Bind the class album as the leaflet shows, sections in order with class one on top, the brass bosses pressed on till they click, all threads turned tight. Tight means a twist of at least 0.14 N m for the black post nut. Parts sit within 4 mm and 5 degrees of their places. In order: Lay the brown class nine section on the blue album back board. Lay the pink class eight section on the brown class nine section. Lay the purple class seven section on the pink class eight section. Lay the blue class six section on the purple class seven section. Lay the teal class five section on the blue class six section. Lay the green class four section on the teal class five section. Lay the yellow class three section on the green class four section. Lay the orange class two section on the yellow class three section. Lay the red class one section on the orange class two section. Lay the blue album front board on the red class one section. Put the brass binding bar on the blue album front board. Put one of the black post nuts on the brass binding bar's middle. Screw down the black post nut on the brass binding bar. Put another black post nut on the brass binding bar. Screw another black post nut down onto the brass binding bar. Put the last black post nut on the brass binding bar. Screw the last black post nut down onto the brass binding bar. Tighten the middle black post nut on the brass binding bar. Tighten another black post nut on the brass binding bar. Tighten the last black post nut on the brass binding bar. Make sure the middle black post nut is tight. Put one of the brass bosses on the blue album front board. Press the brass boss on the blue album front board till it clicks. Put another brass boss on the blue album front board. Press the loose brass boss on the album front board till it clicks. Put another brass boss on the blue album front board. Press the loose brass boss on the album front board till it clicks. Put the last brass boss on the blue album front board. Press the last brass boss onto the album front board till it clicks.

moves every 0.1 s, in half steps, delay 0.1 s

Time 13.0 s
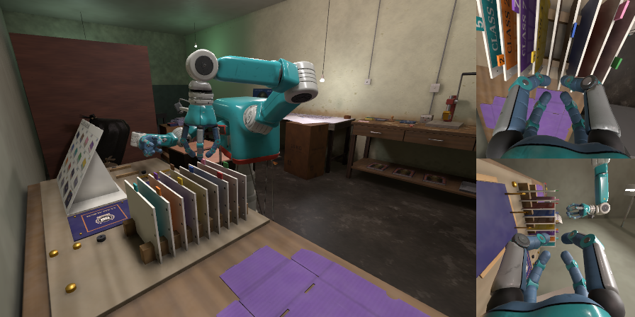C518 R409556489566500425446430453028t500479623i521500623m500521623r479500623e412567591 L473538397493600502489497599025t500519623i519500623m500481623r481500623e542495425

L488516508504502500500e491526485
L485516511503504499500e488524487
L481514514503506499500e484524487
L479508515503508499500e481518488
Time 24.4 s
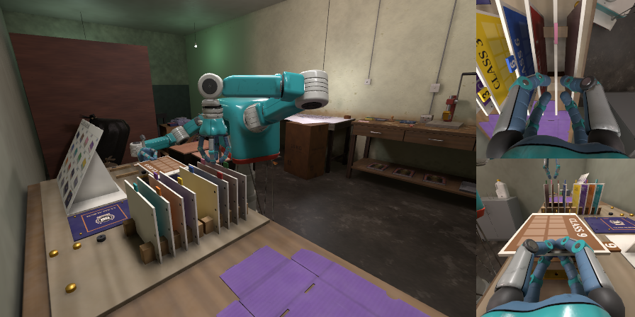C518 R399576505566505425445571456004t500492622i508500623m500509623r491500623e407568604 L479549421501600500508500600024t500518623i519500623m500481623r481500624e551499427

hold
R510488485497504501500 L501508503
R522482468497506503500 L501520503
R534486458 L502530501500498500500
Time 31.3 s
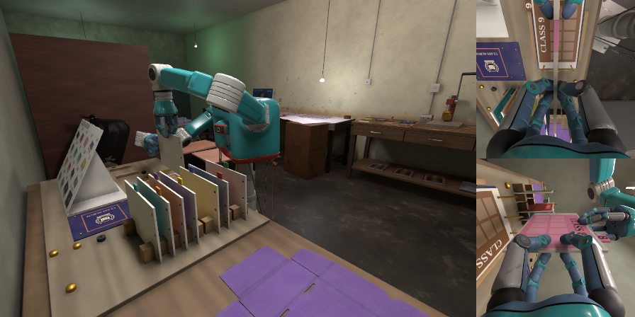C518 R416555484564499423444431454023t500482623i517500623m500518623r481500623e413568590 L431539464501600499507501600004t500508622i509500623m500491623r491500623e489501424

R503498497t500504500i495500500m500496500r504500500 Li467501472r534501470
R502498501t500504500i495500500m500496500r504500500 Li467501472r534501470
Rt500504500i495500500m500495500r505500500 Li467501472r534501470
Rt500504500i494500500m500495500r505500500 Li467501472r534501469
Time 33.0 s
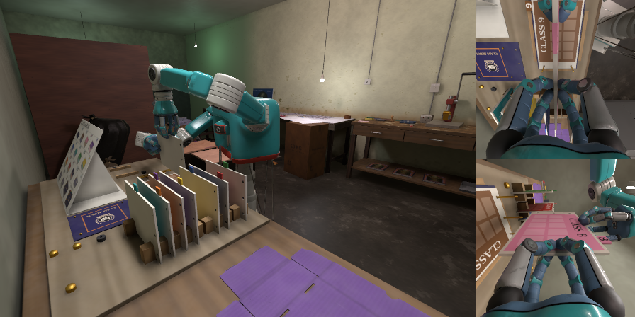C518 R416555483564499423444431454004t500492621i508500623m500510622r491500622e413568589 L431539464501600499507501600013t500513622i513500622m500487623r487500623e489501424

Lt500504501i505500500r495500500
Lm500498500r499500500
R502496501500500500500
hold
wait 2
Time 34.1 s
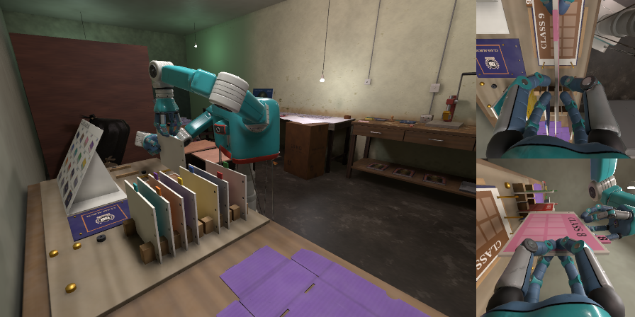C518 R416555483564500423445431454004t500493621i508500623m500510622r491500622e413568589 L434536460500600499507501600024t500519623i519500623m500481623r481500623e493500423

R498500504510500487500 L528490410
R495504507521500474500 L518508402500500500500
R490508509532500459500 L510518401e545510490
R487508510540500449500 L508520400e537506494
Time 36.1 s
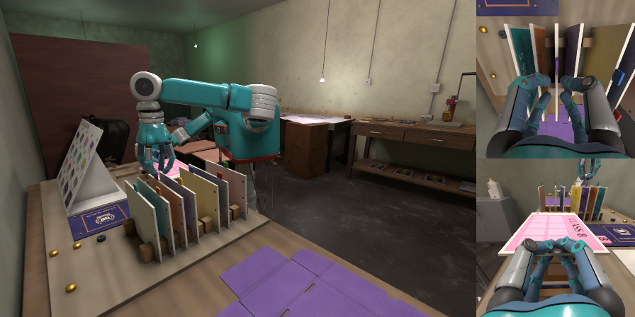C518 R409574492564505423443570457004t500492621i508500623m500510622r490500622e409569597 L443549397500600500508500600024t500519623i519500623m500481623r481500623e512507416

R502498501i467501469m501467471r531501474 L503520503
R504502500499500502500i467501469m501467471r531501474 L503528503
R502504501i467501469m501467471r531501474 L502530501
R502506501i467501469m501467471r531501474 L502528501
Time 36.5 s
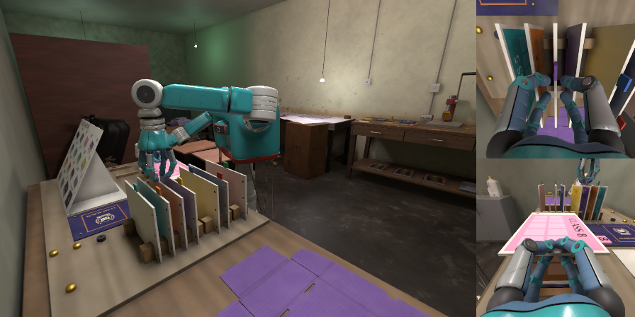C518 R409574492564506423442569457004t500492621i508500623m500510622r490500622e409568598 L444554398500600500508500600024t500519623i519500623m500481623r481500623e513508416

R502506501i467501469m501467471r531501474 L502524501t500496500i497500500m500504500r504500500
R502508501i466501469m501467471r531501474 L502516501t500495500m500505500r505500500
R502508501i466501469m501467471r531501474 L502508501t500495500i496500500m500505500r505500500
R502508501i466501469m501467471r531501474 Lt500495500i496500500m500505500r505500500
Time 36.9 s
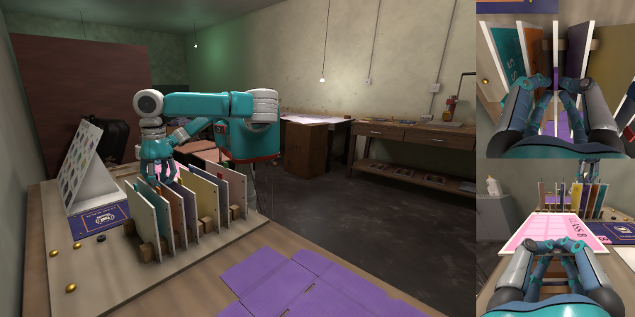C518 R409577492564506423442569457004t500492621i508500623m500510622r490500622e410568597 L444559397500600500508500600017t500515623i517500623m500484623r485500623e514510416

R502506501i466501469m501467471r531502474 Lt500495500i496500500m500505500r505500500
R502502501i466501469m501467471r531502474 Lt500495500i496500500m500505500r505500500
Ri466501469m501467471r531502474 Li496500501m500501500r506500500
R502498501i466502469m501467471r531502474 Lt500501499i496500500r501500499
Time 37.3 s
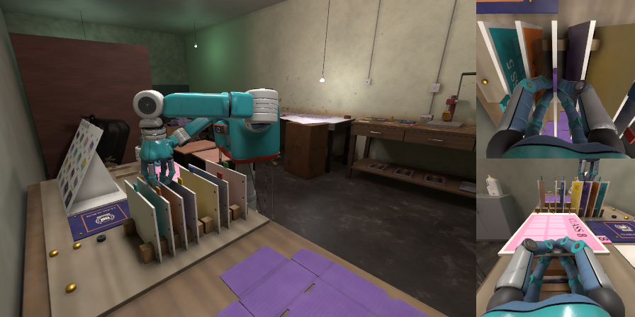C518 R409578492563506423442569457004t500492621i508500623m500510622r490500622e410569597 L444560397500600500508500600009t500510624i513500623m500488624r489500624e514510416

Ri466502469m501467471r531502474 Lt500494497i492500496m500511495r509500495
Ri466502469m501467471r531502474 Lt500484490i479500485m500525484r522500484
Ri466502469m501467471r531502474 Lt500476483i469500474m500534473r532500473
R502498501i466502469m501467471r531502474 Lt500476481i469500473m500534470r533500471
R504506502i466502469m501467471r531502474 Lt500477482i470500474m500533471
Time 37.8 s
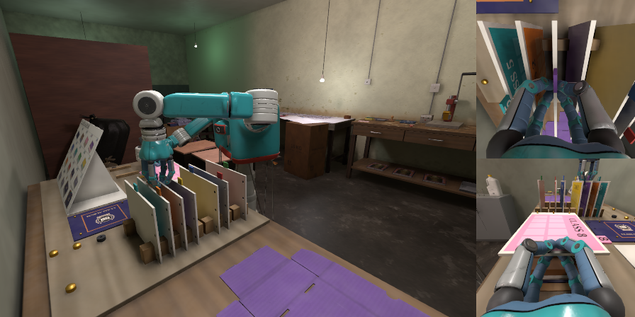C518 R409578492563506423442569457004t500492621i508500623m500510622r490500622e410569597 L444560397500600500508500600004t500508622i510500622m500491623r492500622e514510416

R504514502t500519486i466502469m501467471r531502474 Lt500477483
R502516501502500501500i466502469m501467471r531502474
R502512501503500503500i466502469m501467471r531502474
R504506502506500507500i466502469m501467471r531502474
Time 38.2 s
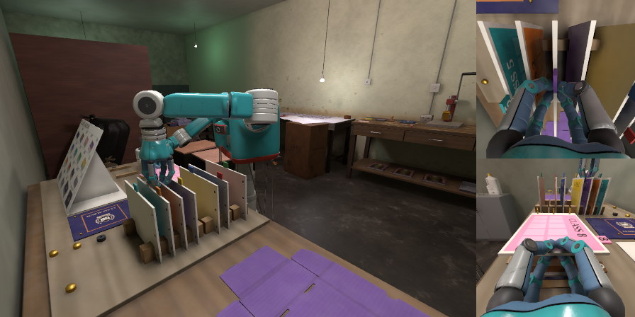C518 R409581492563507423442569458004t500492621i508500623m500510622r490500622e411570596 L444560397500600499508501600003t500508622i510500622m500491623r492500622e514510416

R504498500508500507500i466502469m501467471r531502474 L502492501
R503494499510500508500i466502469m501467471r531502474 L503472503499500502500
R503494499510500508500t500515490i473502478m501473480r525502482 L504446506498500504500
R504496500508500507500t500505497i489501494m500490494r509501495 L507422516492500510500
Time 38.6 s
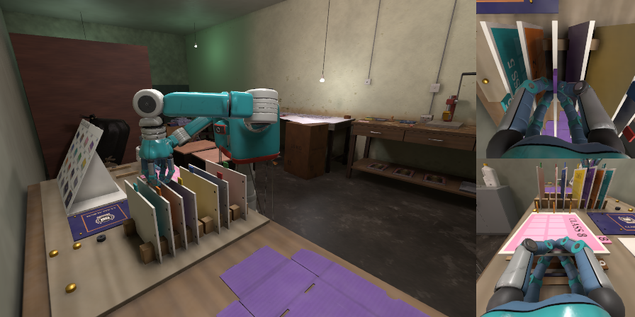C518 R409582492563515424438568462004t500492621i508500623m500510622r490500622e409568597 L443558398500600499508501600003t500507622i510500622m500491623r492500622e514510416

R502498501506500507500t500499500i501500500m500501500r499500500 L505410530488500514500
R498498504511500511500t500498500i502500500m500502500r498500500 L488422551485500516500
R498500506519500516500t500497500i503500500m500503500r497500500 L467450571488500513500
R496502505524500521500t500497500i503500500m500503500r497500500 L445476581e459490505
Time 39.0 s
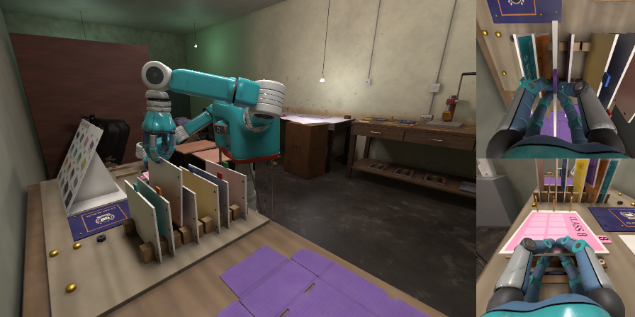C518 R410583492562524425433567466009t500490622i510500623m500512623r488500623e407565598 L443541403491599491507509599003t500507622i510500622m500491623r492500622e518505417

R496500505525500523500m500502499r498500499 L436490582
R496500505525500523500 L436496582499502502500
R497500507522500520500e481452499 L440498584499506502500
R493498512514500512500 L450496590500516500500
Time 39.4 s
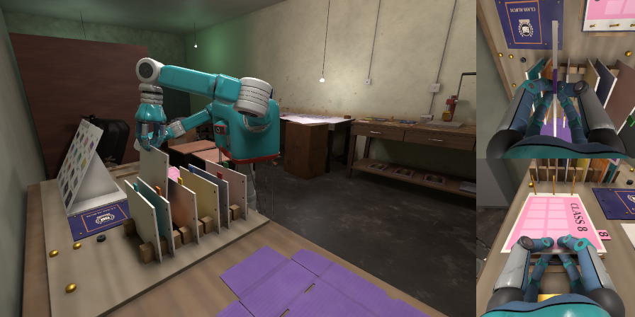C518 R408584493556546431423560478015t500487622i512500623m500515623r485500622e403557598 L429539421488599489507512599003t500507622i510500622m500491623r492500622e506504418

R485494520t500496500i506500500m500504500r496500500 L462496593500526500500
R482484523t500494501i508500500m500506500r494500501 L476496596501530498500
R485468520497498501500t500494501m500504501r495500501 L491496596503526497500
R488452514479496509500t500496501 L509496594507506492500
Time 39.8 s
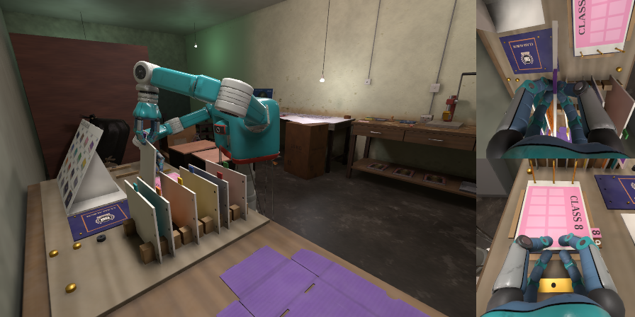C518 R406583496553554434420557482021t500484622i516500623m500518622r482500622e400552600 L420539440486599491523512596003t500507622i510500622m500491623r492500622e494504421

R493444508458492518500 L522496589509486489500
R494446504445488525500 L530496581508476486500
R496450498439486529500t500499500 L530496569508474486500
R498456495436486530500 L525496549506478490500e487488510
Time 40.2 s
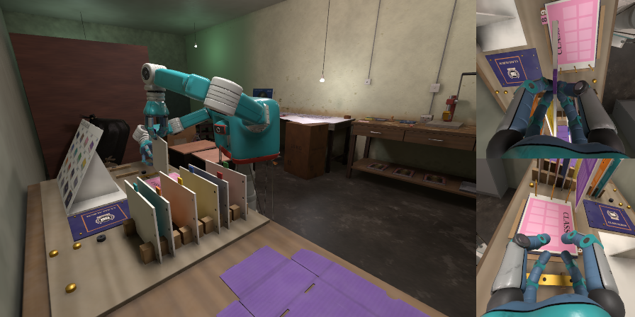C518 R403573498552541425416541464027t500480623i520500623m500520623r480500623e399555607 L424539460494600496519505598003t500507622i510500622m500491623r492500622e487503424

R501456492435484532500 L518496535505484493500
R507460488438482535500 L510496519504492495500
R511464483440482541500
R517468479443482544500
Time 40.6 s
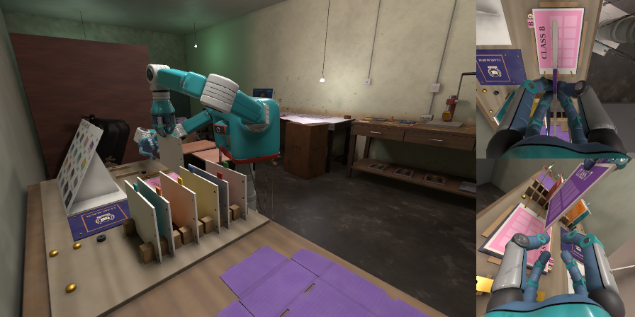C518 R403563496554517418417498445028t500480623i520500623m500520623r480500623e404565605 L427539468500600500507500600003t500507622i510500622m500491623r492500622e484501426

R520470478447482545500e517504459
R520472478451484545500 L504496502t500478484m499534471
R516474481455486542500
R515480484465488533500
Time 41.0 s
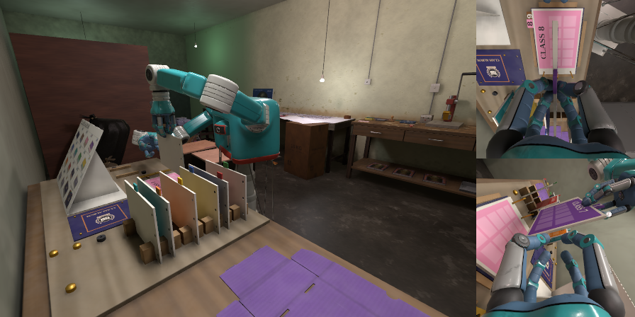C518 R406557491561504421432451445028t500479623i520500623m500520623r480500623e408567597 L427539468500600500507500600003t500507622i510500622m500491623r492500622e484501426

R513484490476492523500
R507490494487496512500 Lm499534471
R503496499 Lm499534471
Lm499534471
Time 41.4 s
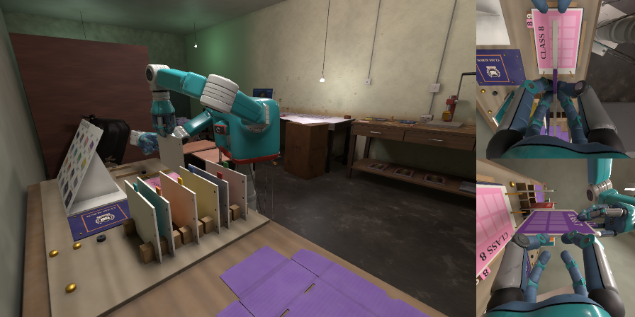C518 R409554489566500425446430453028t500479623i520500623m500520623r480500623e410565591 L427539468500600500507500600003t500507622i510500622m500491623r492500622e484501426

L502496501m499534470
R504496502 Lm499534470
R512496503504500500500 Lm499534470
R521496502509502499500 Lm499534470
R522496494 Lm499534470
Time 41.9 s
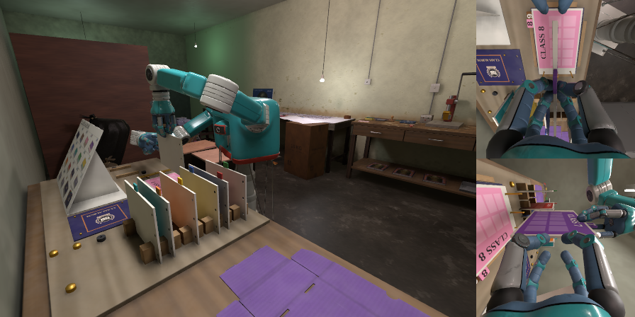C518 R410554489566501425446430452028t500479623i520500623m500520623r480500623e410566592 L427539468500600500507500600003t500507622i510500622m500491623r492500622e484501426

R521496487 Lt499478484m499534470
R520498482 Lt499478484m499534470
R518498482t500504500i495500500m500495500r503500500 Lt499478484m499534470
R518496483t500505500r504500500 Lt499478484m498534470
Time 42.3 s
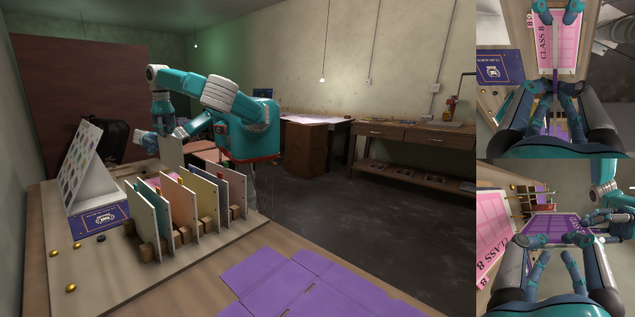C518 R414554487565503424446432451028t500479623i520500623m500520623r480500623e411566591 L427539468500600500507500600003t500507622i510500622m500491623r492500622e484501426

R514496486t500505500i494500500m500494500r504500500 Lt499478484m498534470
R509498493t500505500i494500500m500494500r504500500 Lt499478484m498534470
Rt500505500i494500500m500494500r504500500 Lt499478484m498534470
Rt500505500i494500499m500494499r505500500 Lt499478484m498534470
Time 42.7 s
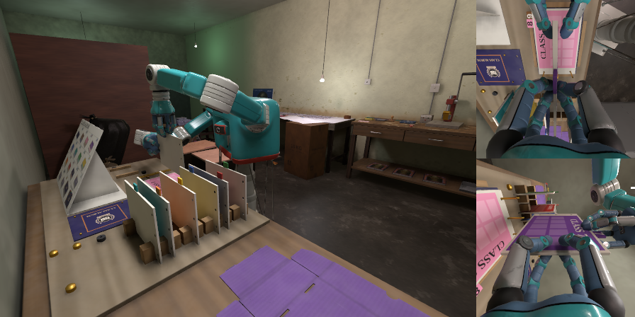C518 R416554483565503424446432451016t500485623i515500624m500515624r484500623e412566589 L427539468500600500507500600003t500507622i510500622m500491623r492500622e484501426

Rt500505500i494500499m500499499r505500500 Lt499478484m498534470
Rt500505500i494500500r505500500 Lt499478485i470500474m498534470
Rt500501499i498500499m500496498r502500499 Lt499478485m498534470
Rt500510494i485500490m500481490r515500491 Lm498534470
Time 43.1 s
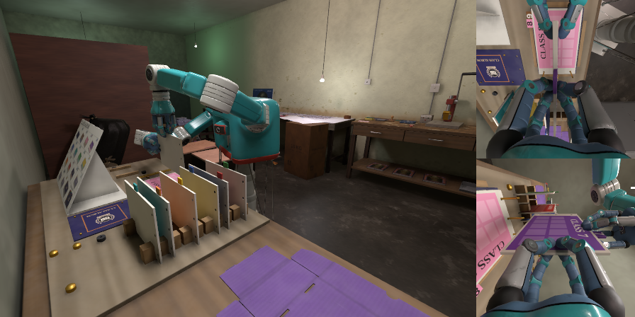C518 R416554484565503424446432451010t500490624i510500624m500513624r487500624e412566589 L427539468501600500508500600003t500507622i510500622m500491623r492500622e484501426

Rt500519486i473500478m500469478r528500479 Lt499478484m498534470
Rt500524482i467500470m500464470r533500472 Lt499478484m498534470
Lt499478484m498534470
Rt500522483i468500472 Lt499483488i475500481m498527479r526500480
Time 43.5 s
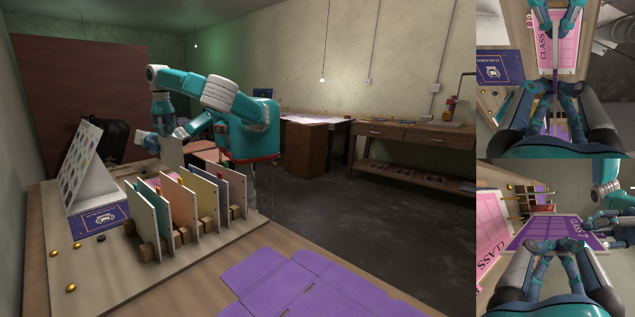C518 R416554483565502424446432451005t500492622i508500622m500510623r490500622e412566589 L427539468500600500508500600003t500507622i510500622m500491623r492500622e484501426

Lt500494497i491500495m499510495r510500495
Lt500501500i501500500m500499500r499500500
Lt500502500i502500500m500498500r498500500
R502496501 Lt500503499i503500499m500497499r497500499
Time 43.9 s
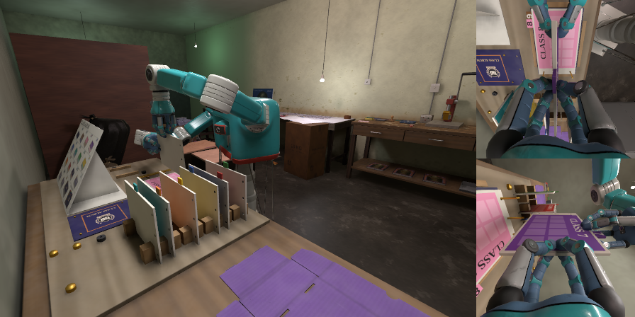C518 R416554483565502424446432451004t500493622i508500622m500510623r490500622e412566589 L427539468501600500507500600007t500509623i511500622m500489624r490500623e484501426

Lt500503499i503500499m500497499r496500499
Lt500508500i508500500m500493500r492500500
Lt500509500i508500501r492500500
Lt500505501i504500502r495500501
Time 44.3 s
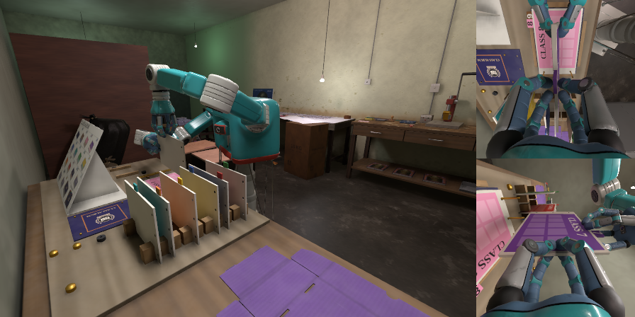C518 R416554483565503424446432451004t500493622i508500622m500510623r490500622e412566589 L427539468500600500507500600018t500516622i517500622m500484623r484500622e484501426

R502496501500500500500 Li500500501m500498500r498500501
hold
Li499500500
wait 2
Rt500521484i468501471m500466471r531501474 L504494500
L514482486
L528472468
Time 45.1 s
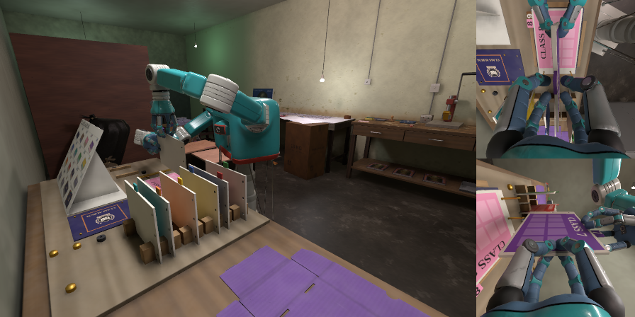C518 R416554483565503424446432451004t500493622i508500622m500510623r490500622e412566589 L428538468500600500507500600024t500519623i519500623m500481623r481500623e484501426

L545468447
R502498501501500498500 L556472430
R499500502509500489500 L558490420
R496504505519502473500i468501471r531501474 L557510418498500499500
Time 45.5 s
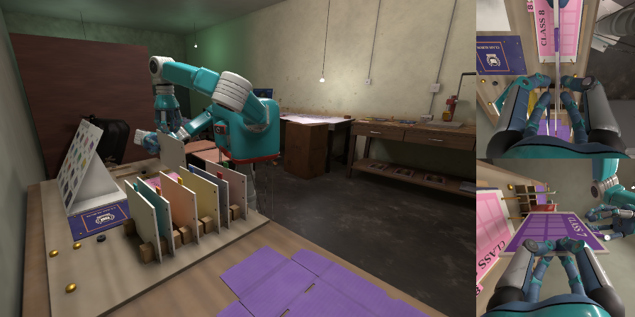C518 R416554483565503424446432450004t500493622i508500622m500510623r490500622e412566589 L436533457500600500507500600024t500519623i519500623m500481623r481500623e496500422

R492508510530502458500i468501471r531501474e493500512 L555518417
R490510513538502449500i468501471r531501474 L555518417
R487510512542502446500i468501471r531502474 L556520415
R489512511542502444500i468502471r531502474 L556520415499500502500
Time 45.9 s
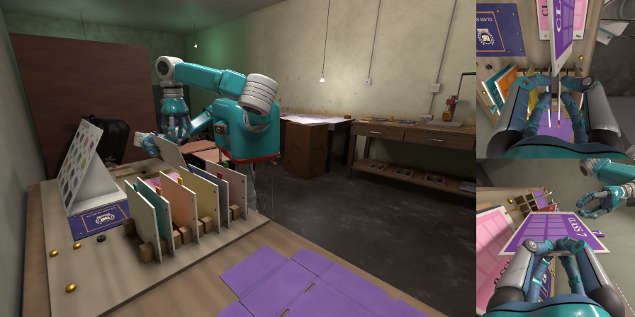C518 R415556485565502424432456441004t500493622i508500622m500510623r490500622e411566591 L446536441501600500507500600024t500519623i519500623m500481623r481500623e514502418

R488516513544502445500i468502471r531502474 L556518415
R490520515544502445500i468502471r531502474 L555518419
R491530516545502447500i468502471r531502474 L548522425
R491542516548502451500i468502471r531502474 L542528433
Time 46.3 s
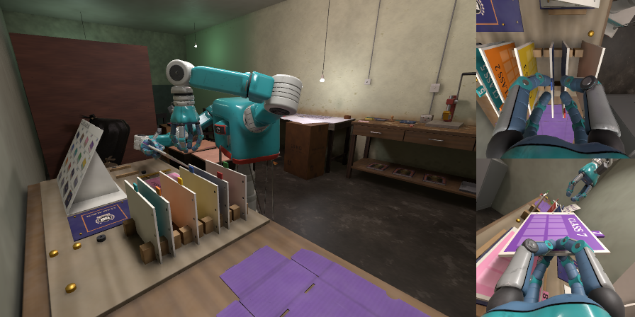C518 R411560488564500423424513437004t500493622i508500622m500510623r490500622e410567593 L460541420500600500507500600024t500519623i519500623m500481623r481500623e531502419

R493546517547502454500i468502471r531502474e492500519 L529532456
R496542516543502459500i468502471r531502474 L514532482
R495532511533502468500i468502471r531502474 L504520495
R499522508522500477500i468502471r531502474
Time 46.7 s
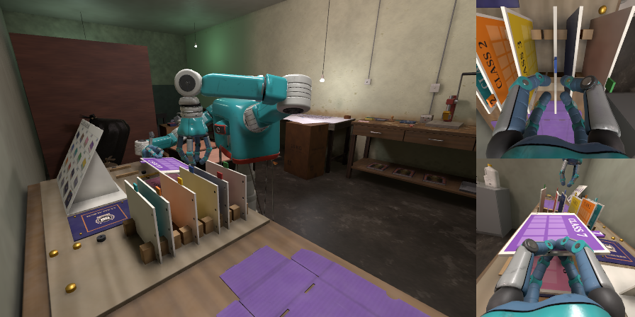C518 R410570491563504423435558450004t500493622i508500622m500510623r490500622e409567597 L466548410500600500507500600024t500519623i519500623m500481623r481500623e537502420

R500510504512500487500i468502471r531502474
R501500503i468502471r531502474
Ri468502471r531502474
Ri468502471r531502474
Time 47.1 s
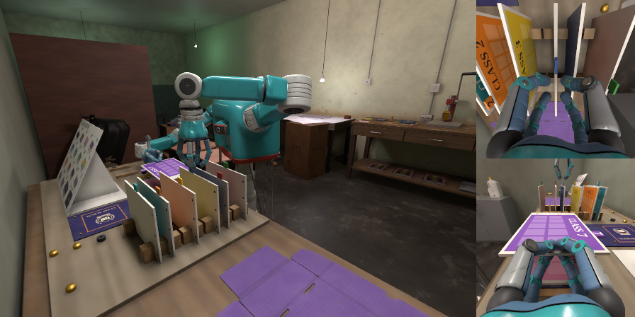C518 R409574492564506423442570457004t500493622i508500622m500510623r490500622e409567598 L466549410500600499507501600024t500519623i519500623m500481623r481500623e538502420

Rt500521485i468502471r531502474 L501500503
R504498502500502500500i468502471r531502474 L501508503
R503500503i468502471r531502474 L501520503
R501502503i468502471r531502474 L500528500
R502502501i468502470r531502474 L500530500
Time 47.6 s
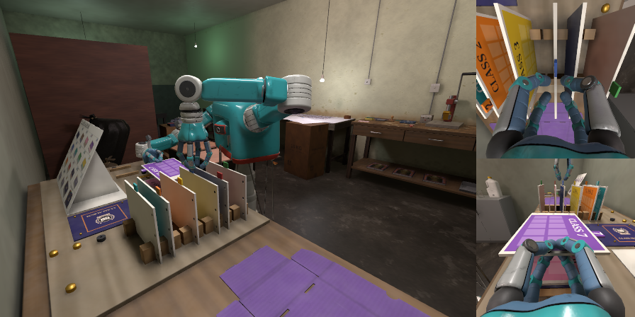C518 R409574492563506422442570458004t500493622i508500622m500510623r490500622e409568598 L466552411500600499508501600024t500519623i519500623m500481623r481500623e538502420

R502504501i468502470r531502474 L502528501
R502506501i468502470r531503474 L502524501t500496500i496500500m500504500r505500500
R502508501i468502470r531503474 L502516501t500495500i495500500
R502508501i468502470r531503474 L502510501t500495500i495500500m500505500r506500500
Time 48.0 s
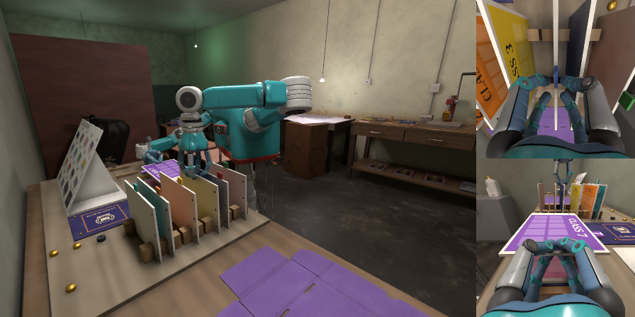C518 R409575492563506422442570458004t500493622i508500622m500510623r490500622e409568598 L466558410500600499507501600023t500518623i518500623m500481623r482500623e538503420

R502508501i468503470r531503474 Lt500495500i495500500m500505500r506500500
R502506501i468503470r531503474 Lt500495500i495500500m500505500r506500500
R502502501i468503470r531503474 Lt500495500i495500500m500505500r506500500
Ri468503470r531503474 Li499500500m500505500r507500500
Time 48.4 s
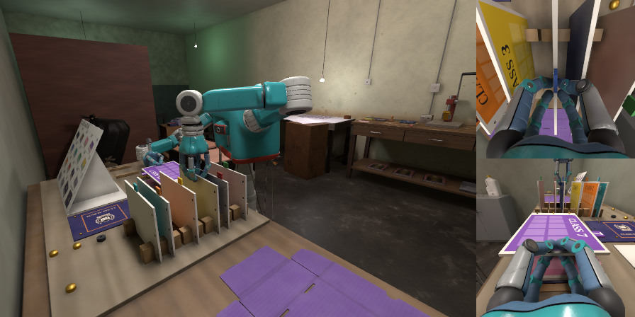C518 R409578492563506422442570458004t500493622i508500622m500510623r490500622e410569598 L466560410500600499508501600011t500512623i513500624m500487623r488500624e538503420

Ri468503470r531503474 Lt500495497i491500495m500508496r509500495
Ri468503470r531503474 Lt500485490i477500485m500522485r522500484
Ri468503470r531503474 Lt500477483i467500473m500532473r532500471
Ri468503470r531503474 Lt500477482i466500471m500533471r533500469
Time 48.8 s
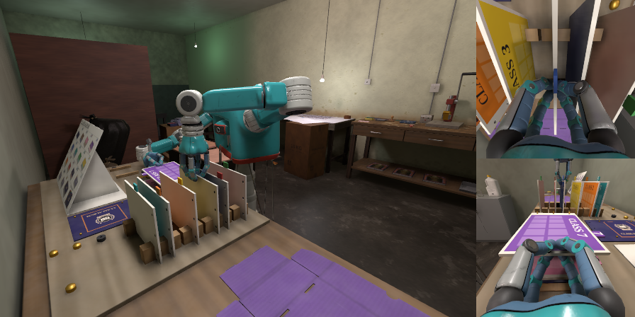C518 R409578492563506422442570458004t500493622i508500622m500510623r490500622e410569598 L466560410500600499507501600005t500508622i510500623m500490623r492500623e538503420

R502498501t500520485i468503470r531503474 Lm500532472r533500471
R502510501i468503470r531503474 Lt500478483
R502518501i468503470r531503474
R502514501503500503500i468503470r531503474 Lr533500470
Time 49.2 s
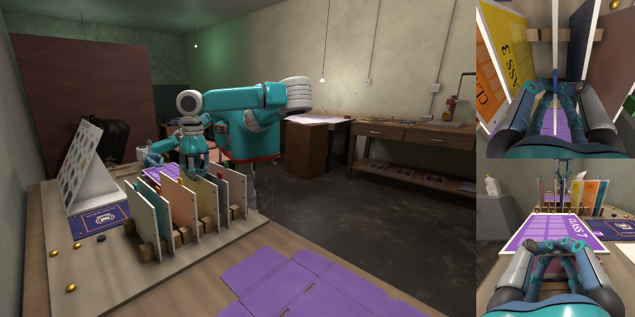C518 R409580492563506422442569458004t500493622i508500622m500510623r490500622e410570597 L466560410500600499507501600004t500508622i510500622m500490622r492500623e538503420

R502504501508502507500i468503470r531503474
R502498501511500511500i467503470r531503474
R504494500511500511500t500516489i474502479m500472480r525502482 L502492501
R503494499508500507500t500506497i490501494m500489495r509501495 L502474501
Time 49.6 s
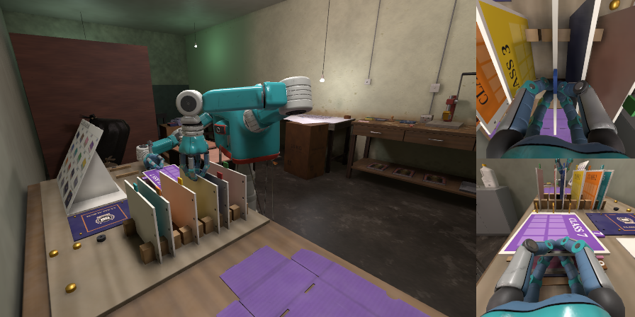C518 R409582492562513423438569462004t500493622i508500622m500510623r490500622e409569598 L466560410500600499507501600004t500508622i510500622m500490622r492500623e538503420

R502498501507500505500t500499500i501500500m500501500r499500500 L501450503
R498500504513500512500t500498500i502500500m500502500r498500500 L500426504
R498500504518500518500t500497500i503500500m500503500r497500500 L495412511
R498502504523500522500t500497499i504500499m500503499r497500499e472454504 L479420530
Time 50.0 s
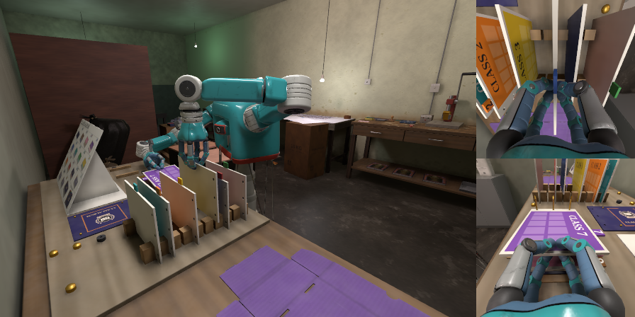C518 R409582492561526425432566468009t500490622i510500623m500513624r487500623e407565599 L466548411500600499507501600004t500507622i509500622m500490622r492500623e538502420

R498502506526500521500t500497499 L459444552500500500500e452496491
R495502507526500521500t500498500i502500500m500502499 L442470567
R497502507524500521500 L437486576t500479484
R493500512514500514500 L439498577
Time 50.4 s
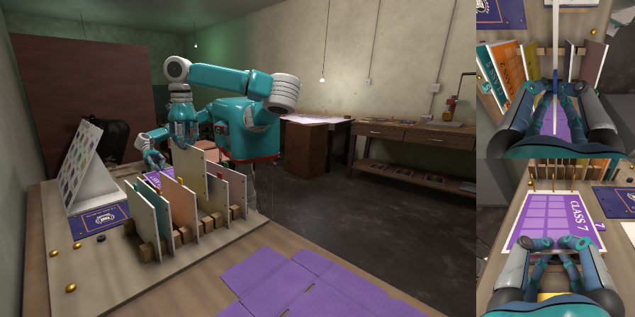C518 R409584493555548431422560480016t500487622i513500622m500516623r485500622e402555599 L456538422500600499507501600004t500507622i509500622m500490622r492500623e528502419

R486494518t500495501i506500501m500505500r495500501 L439498577
R482482523t500494501i507500501r493500501 L439496577500502500500
R483468521497498501500t500494501 L440496579500504500500
R488454514481494510500r498500500 L443498581500506500500
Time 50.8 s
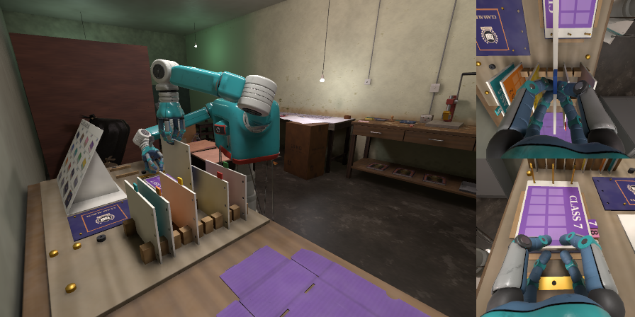C518 R405582497552553433420557482025t500482623i518500623m500520623r480500623e400551601 L442538439500600499508501600004t500508622i509500622m500490622r492500623e511502418

R491446507460490518500 L450498581500508500500
R495448502445488525500i501500500 L462496582502504501500
R496452498437486528500 L475496578502498501500
R498456495436484530500 L490496563500494500500
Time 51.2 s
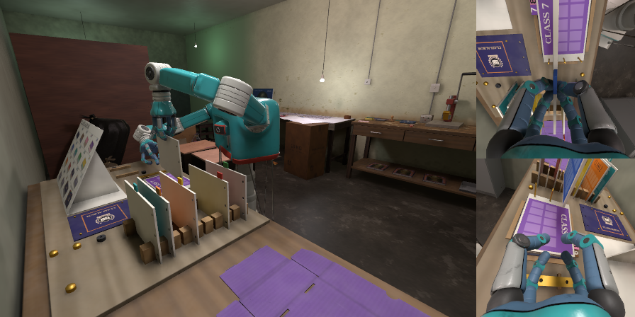C518 R403571498551538423415536461028t500480623i520500623m500521623r479500623e399554607 L432539456500600500511500599004t500508622i509500622m500490622r492500623e494503421

R501456492435484532500 L499498545500492500500e478488512
R505460487438484535500 L502498522t500479485m501532471r533499470
R511464483442482541500 L503496508
R517468479445482545500e520514463
